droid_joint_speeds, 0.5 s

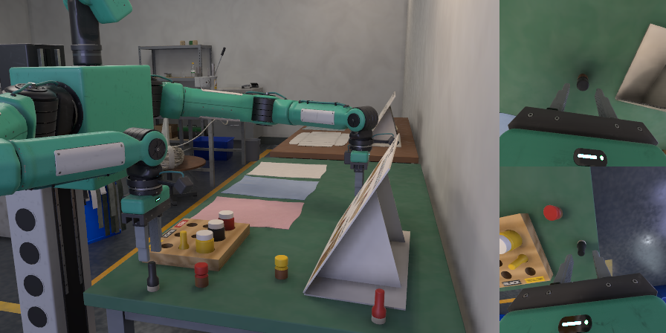R joints 76 73 -86 141 -100 88 -111, 362 -289 887, 0 0 -100, 0 -100 0, 39. L joints 80 36 -80 68 81 -90 30, 731 295 878, 0 0 -100, -1 -100 0, 51. Torso joints 586. Base. Camera 803 -1066 1250, -28 94 -22, 96 28 -2

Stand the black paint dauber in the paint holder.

[-0.04, -0.03, -0.12, -0.03, -0.14, -0.09, 0.02, 0.65, 0.00, 0.00, 0.00, 0.00, 0.00, 0.00, 0.00, 0.45, 0.002, 0.000, 0.000, 0.000]
